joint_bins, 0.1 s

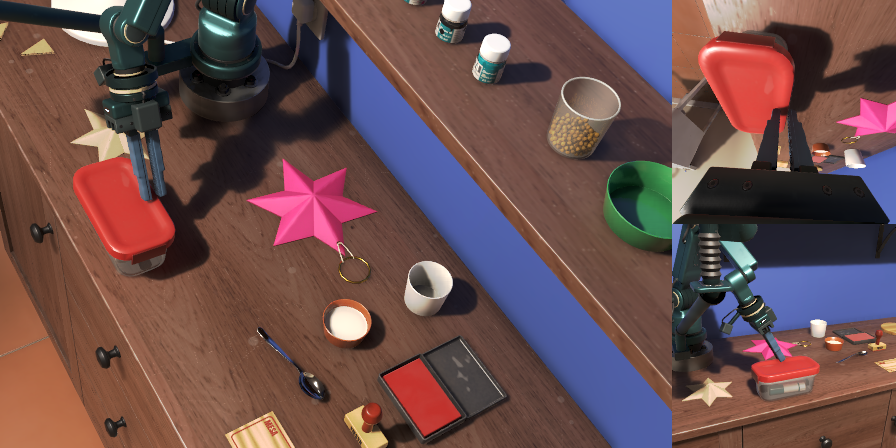R joints 58 16 115 39 37 -89, 207 -226 885, 48 -6 -87, 0 100 -6, 11. Camera 994 -581 1932, -46 42 -78, 53 84 13

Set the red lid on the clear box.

129 130 126 128 131 128 20
